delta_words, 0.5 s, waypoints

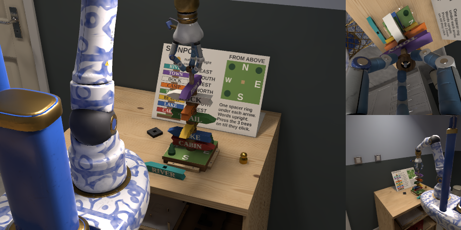R 43 568 1255, 4 100 0, 99 -4 15, 30, tips 0 -20 144, 23 10 145, -23 10 145. Base. Camera 1666, -1 51 86, 100 2 0

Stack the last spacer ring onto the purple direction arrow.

R down 44 tipaway 0 open 10t500489502i503505500m497506501 B500500500
